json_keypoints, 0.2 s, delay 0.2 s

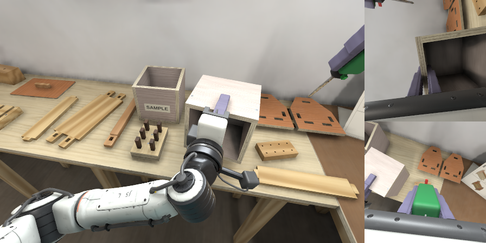R 483 -330 347, 39 1 -92, 0 -100 -1, 42. L 514 -106 227, 93 -36 -2, -2 1 -100, 12. Base. Head 0 43. Camera 154 0 496, 73 0 -68, 0 -100 0
{"right": {"points": [436.1, -330.8, 457.2, 482.7, -299.1, 346.8, 482.9, -361.0, 346.5]}, "left": {"points": [401.6, -63.5, 229.1, 513.4, -106.0, 210.7, 514.0, -106.4, 242.5]}, "base": [0.0, 0.0, 0.000], "head": [0.001, 0.751]}

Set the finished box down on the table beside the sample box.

{"right": {"points": [435.2, -330.3, 458.6, 481.9, -303.9, 348.1, 482.0, -355.5, 347.9]}, "left": {"points": [401.0, -63.1, 229.5, 513.2, -105.7, 219.5, 513.2, -105.9, 239.5]}, "base": [9.3, 0.0, -0.019], "head": [0.003, 0.751]}
